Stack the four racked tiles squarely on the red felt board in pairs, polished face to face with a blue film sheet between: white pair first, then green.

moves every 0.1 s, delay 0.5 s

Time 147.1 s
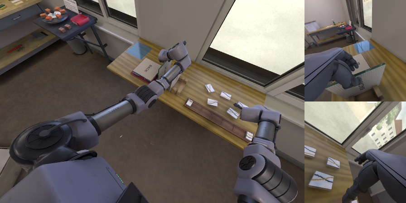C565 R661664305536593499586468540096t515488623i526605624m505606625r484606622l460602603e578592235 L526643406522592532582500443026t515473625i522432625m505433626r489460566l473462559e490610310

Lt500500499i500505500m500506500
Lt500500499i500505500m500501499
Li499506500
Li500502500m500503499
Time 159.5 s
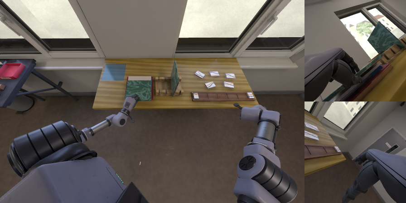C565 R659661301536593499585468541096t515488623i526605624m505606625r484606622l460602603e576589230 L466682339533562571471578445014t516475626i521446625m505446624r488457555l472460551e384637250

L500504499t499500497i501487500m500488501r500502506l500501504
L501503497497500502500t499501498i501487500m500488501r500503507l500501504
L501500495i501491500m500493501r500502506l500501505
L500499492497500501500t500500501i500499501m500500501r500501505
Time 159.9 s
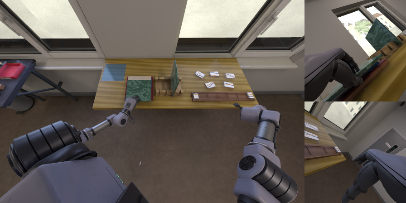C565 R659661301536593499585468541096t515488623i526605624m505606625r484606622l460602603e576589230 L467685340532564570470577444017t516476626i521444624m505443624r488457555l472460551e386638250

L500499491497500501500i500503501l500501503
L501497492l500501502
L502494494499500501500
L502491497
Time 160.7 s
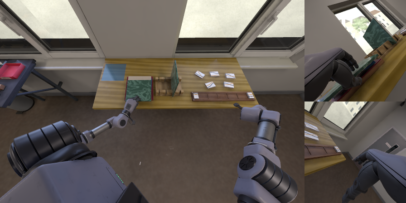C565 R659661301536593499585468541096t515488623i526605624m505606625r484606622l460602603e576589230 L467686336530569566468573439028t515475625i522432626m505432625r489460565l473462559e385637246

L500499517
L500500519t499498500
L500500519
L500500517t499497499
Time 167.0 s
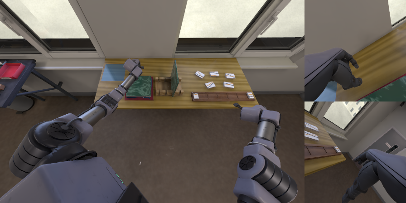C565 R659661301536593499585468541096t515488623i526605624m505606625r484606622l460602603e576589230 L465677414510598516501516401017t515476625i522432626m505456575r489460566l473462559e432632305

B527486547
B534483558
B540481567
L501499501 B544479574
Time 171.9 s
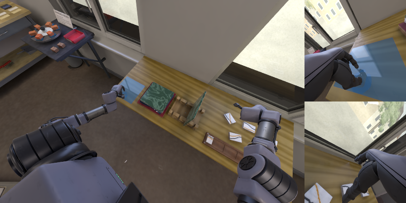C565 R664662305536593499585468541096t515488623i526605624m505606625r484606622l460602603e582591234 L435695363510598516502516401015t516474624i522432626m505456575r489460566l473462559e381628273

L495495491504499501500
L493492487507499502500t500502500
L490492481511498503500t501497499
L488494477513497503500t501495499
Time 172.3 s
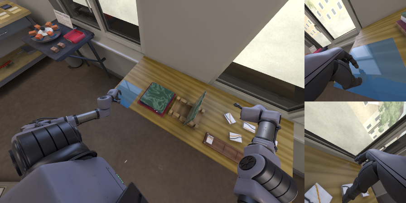C565 R664662305536593499585468541096t515488623i526605624m505606625r484606622l460602603e582591234 L430695355510598516502516401016t515475624i522432626m505456575r489460566l473462559e373620270

L490497479511497502500
L493498486508499502500t501498500
L496498494505500501500
hold
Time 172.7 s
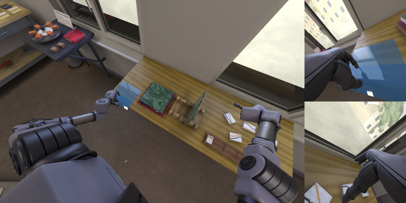C565 R661661303536593499585468542096t515488623i526605624m505606625r484606622l460602603e579589231 L424691347508597523503523403022t514481625i522432626m505456575r489460566l473462559e367614264

hold
hold
hold
L499500501 B499499500
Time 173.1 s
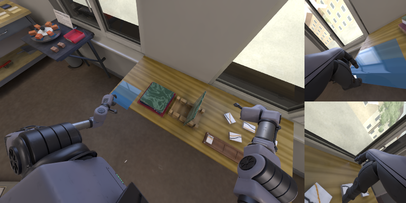C565 R661661303536593499585468542096t515488623i526605624m505606625r484606622l460602603e579589231 L420690340503593537505537407017t515476624i522432626m505456575r489460566l473462559e365613255

L498500503 B499497500
L497501504 B499495500
L497501505 B499494500
L497500507 B498493500
L494500508 B498491500
L494500508 B498490500
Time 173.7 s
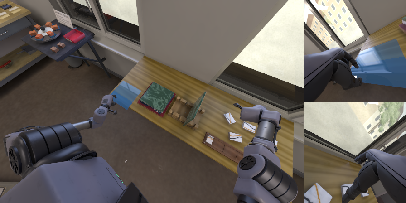C565 R661661303536593499585468542096t515488623i526605624m505606625r484606622l460602603e579589231 L420689340504592538505538408017t515476624i522432626m505456575r489460566l473462559e365613255

L494500509 B497489500
L493500511 B497488500
L491500512 B497486500
L492500512 B497485500
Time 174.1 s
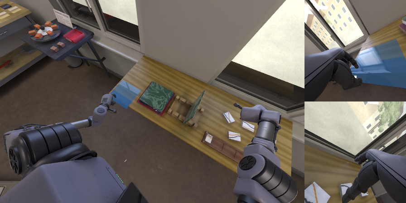C565 R662661301536593499585468541096t515488623i526605624m505606625r484606622l460602603e579590230 L419690343504592538504538407017t515476624i522432626m505456575r489460566l473462559e364612259

L492500513 B496485500
L491500513 B496484500
L489500515 B496484500
L490500514 B496483500
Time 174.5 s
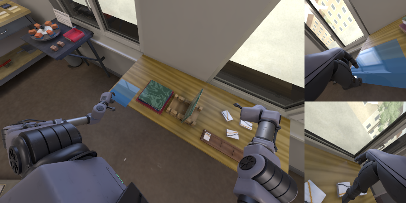C565 R661658299536593499585468541096t515488623i526605624m505606625r484606622l460602603e579587228 L416687344504592538504538408017t515476624i522432626m505456575r489460566l473462559e363607260

L491500515 B496483500
L490500514 B496483500
L490500514 B496483500
L490499515 B496483500
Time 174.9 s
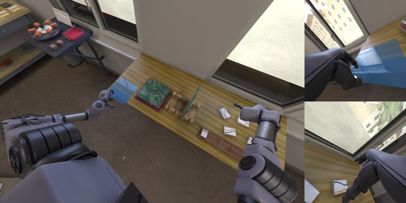C565 R662662302536593499585468541096t515488623i526605624m505606625r484606622l460602603e580590231 L413691352504592538504538407017t515476624i522432626m505456575r489460566l473462559e364607268

L491500515 B497484500
L491500514 B497485500
L491499514 B496485500
L492500512 B496485500
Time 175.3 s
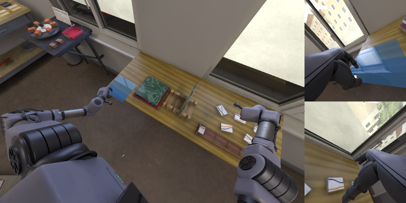C565 R663661298536593499585468541096t515488623i526605624m505606625r484606622l460602603e581590227 L411690355504592538504538407017t515476624i522432626m505456575r489460566l473462559e365604271

L492501511 B497486500
L493500511 B497487500
L493499511 B497489500
L494500508 B498490500
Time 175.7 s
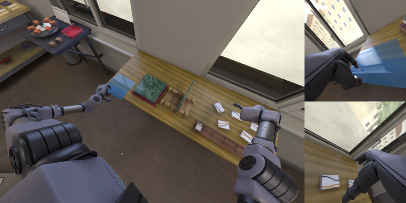C565 R662666303536593499585468542096t515488623i526605624m505606625r484606622l460602603e579595231 L404695364504592538504538408017t515476624i522432626m505456575r489460566l473462559e363607277

L495500507 B498491500
L496500507 B498493500
L496500505 B499494500
L497500504 B499496500
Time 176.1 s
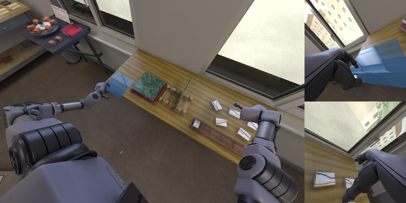C565 R663660303536593499585468541096t515488623i526605624m505606625r484606622l460602603e580589232 L403689371504592538504538408017t515476624i522432626m505456575r489460566l473462559e365600282

L499499503 B499497500
hold
hold
hold
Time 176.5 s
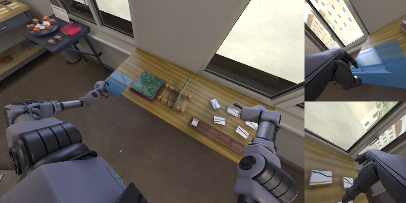C565 R660660297536593499585468541096t515488623i526605624m505606625r484606622l460602603e577588227 L398689368504592538504538407017t515476624i522432626m505456575r489460566l473462559e363600278

hold
hold
L499502498503499501500
L498505495506498501500
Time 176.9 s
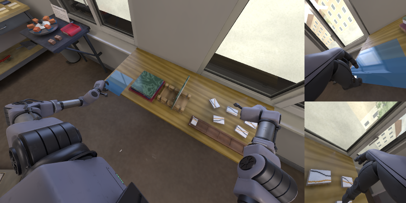C565 R664660304536593499585468541096t515488623i526605624m505606625r484606622l460602603e581588233 L401689376504592538504538407017t515476624i522432626m505456575r489460566l473462559e367600285

L498510490510496502500
L498514488514495503500
L500516490517494503500
L502516495517493503500
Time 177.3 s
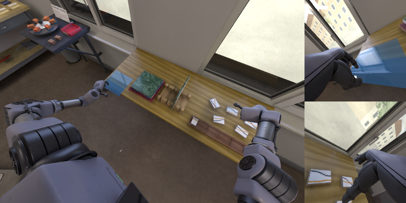C565 R664660304536593499585468541096t515488623i526605624m505606625r484606622l460602603e581588233 L401689376504592538504538407017t515476624i522432626m505456575r489460566l473462559e367600285

L505513502515494503500
L508510507513495502500t500499500i500502500
L508504509509496501500t500495500i500505500
L507500508505497501500
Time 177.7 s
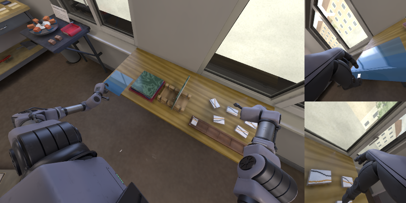C565 R664660304536593499585468541096t515488623i526605624m505606625r484606622l460602603e581588233 L400692374499587550507550414017t515476624i522432626m505456575r489460566l473462559e369610277

L505497505t500496500i500505500
L503496502t500496500i500505500
L501496500t500496500i500505500
L500497498t500496500i500505500
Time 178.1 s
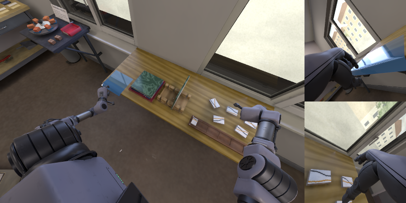C565 R664660304536593499585468541096t515488623i526605624m505606625r484606622l460602603e581588233 L401697374491573568511568428017t515476624i522432626m505456575r489460566l473462559e380626271

L500498497t500496500i500506500
L501499497t500496500i500506500
L501499497t500496500i500506500
L501499497t500496500i500505499
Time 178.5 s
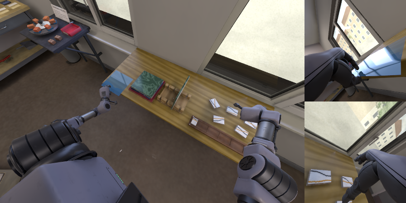C565 R664660304536593499585468541096t515488623i526605624m505606625r484606622l460602603e581588233 L403696376488570570513571431008t515470624i522438626m505456575r489460566l473462559e384629271

L501499497t500496500
L501499498t500495500i500505498
L501499499t500495500
L501497501499500501500t500494500
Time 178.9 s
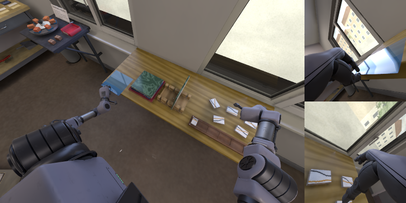C565 R664660304536593499585468541096t515488623i526605624m505606625r484606622l460602603e581588233 L404695376489570570513571431000t515465624i521445626m505456575r489460566l473462559e383628271

L502490504497500502500t500492499
L504483507495500504500t501493499i500502500
L507476511492500505500t501493498i499504499m500500498r500500499l500500499
L510472514490500506500t501493498i499506499m500500497l500500498
